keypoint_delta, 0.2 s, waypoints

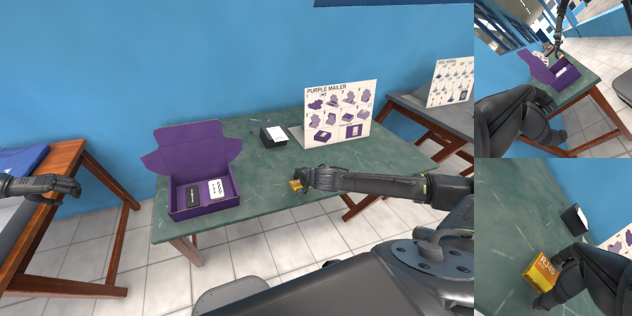R 271 571 374, 21 98 4, -24 1 97, 70, tips 13 -2 105, 18 79 107, 3 83 106, -11 81 102, -24 81 89. L -520 443 235, 19 98 8, -89 21 -40, 40, tips 12 -13 104, 18 -66 105, 4 -66 105, -10 -66 102, -23 -68 92. Base. Camera 1374, 0 74 67, 100 0 0

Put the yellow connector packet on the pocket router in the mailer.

R500509499494499528506499475t500522501i500492500m500494500r500500500l500500500 L500500500t500500500i500501500m500500499l500500500 B500500500
